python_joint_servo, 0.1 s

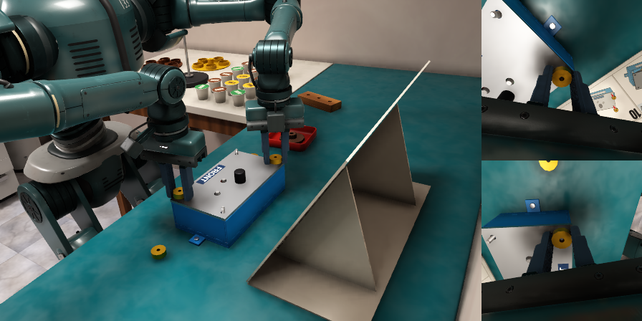R joints 91 35 -101 122 -94 81 166, 349 -97 81, -1 0 -100, -98 -18 1, 26. L joints 90 30 -99 100 -91 82 -167, 448 95 82, 0 0 -100, 84 55 0, 26. Torso joints 410. Base. Camera 806 -548 487, -50 72 -49, 84 54 -7
right.servo_j([1.590, 0.617, -1.756, 2.124, -1.638, 1.411, 2.903])
right.gripper.move(0.026)
left.servo_j([1.577, 0.527, -1.721, 1.748, -1.590, 1.424, -2.910])
left.gripper.move(0.026)
torso.move(0.410)
base.move(0.000, 0.000, 0.000)

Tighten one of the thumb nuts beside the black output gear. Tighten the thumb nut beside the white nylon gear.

right.servo_j([1.589, 0.619, -1.754, 2.124, -1.636, 1.410, 2.907])
right.gripper.move(0.021)
left.servo_j([1.576, 0.526, -1.722, 1.748, -1.592, 1.423, -2.916])
left.gripper.move(0.021)
